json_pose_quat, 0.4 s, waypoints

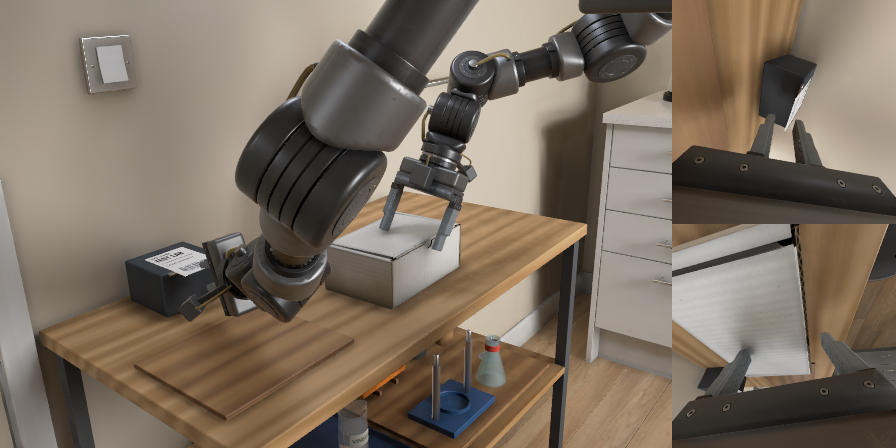R 501 41 893, 4 46 -89, -97 -20 -14, 98. L 611 365 879, 94 -10 -33, 33 6 94, 26. Base. Camera -248 773 1265, 75 -58 -32, -62 -79 -4
{"right": {"position": [0.501, 0.041, 0.893], "rotation": [0.196, -0.763, 0.603, 0.130], "gripper": 0.098}, "left": {"position": [0.611, 0.365, 0.879], "rotation": [0.450, 0.579, 0.572, 0.367], "gripper": 0.026}, "base": [0.000, 0.000, 0.000]}

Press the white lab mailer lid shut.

{"right": {"position": [0.500, 0.040, 0.888], "rotation": [0.191, -0.762, 0.604, 0.132], "gripper": 0.097}, "left": {"rotation": [0.447, 0.582, 0.571, 0.369]}, "base": [0.000, 0.000, -0.001]}
